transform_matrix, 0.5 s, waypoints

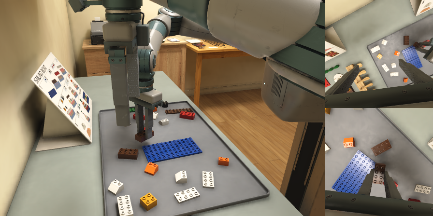R 576 81 859, 1 0 -100, 76 -65 1, 30. L 573 350 1091, 0 0 -100, 0 -100 0, 128. Camera 487 804 1295, 3 -91 -42, -100 -4 0
right matrix: 0.648 0.762 0.006 0.576 0.762 -0.648 -0.001 0.081 0.003 0.005 -1.000 0.859; gripper: 0.030
left matrix: 1.000 0.000 0.000 0.573 0.000 -1.000 0.001 0.350 0.000 -0.001 -1.000 1.091; gripper: 0.128

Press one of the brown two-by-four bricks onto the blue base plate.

right matrix: 0.939 0.343 0.003 0.509 0.343 -0.939 0.000 0.116 0.003 0.001 -1.000 0.838; gripper: 0.000
left matrix: 1.000 0.000 0.000 0.573 0.000 -1.000 0.001 0.350 0.000 -0.001 -1.000 1.092
